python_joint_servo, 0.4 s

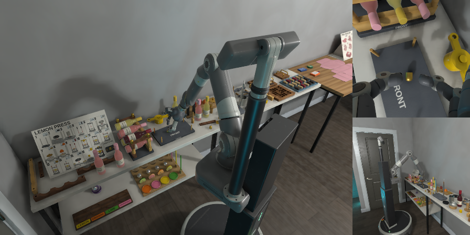R joints 32 41 10 111 47 33 -48, 623 -96 871, 37 37 -85, 80 -60 8, 30, tips 0 -29 158, 30 122 159, 0 25 160, -30 124 158. Torso joints 777. Base. Camera -285 716 1906, 56 -55 -62, -71 -70 -1
arm.servo_j([0.556, 0.708, 0.175, 1.945, 0.829, 0.574, -0.833])
arm.gripper.move(0.030)
arm.move_thumb(0.000, -0.029, 0.158)
arm.move_index(0.030, 0.122, 0.159)
arm.move_middle(0.000, 0.025, 0.160)
arm.move_ring(-0.030, 0.124, 0.158)
torso.move(0.777)
base.move(0.000, 0.000, 0.000)

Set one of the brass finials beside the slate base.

arm.servo_j([0.536, 0.707, 0.167, 1.950, 0.842, 0.545, -0.807])
arm.move_thumb(0.000, -0.028, 0.158)
arm.move_index(0.030, 0.126, 0.155)
arm.move_middle(0.000, 0.026, 0.160)
arm.move_ring(-0.030, 0.125, 0.156)
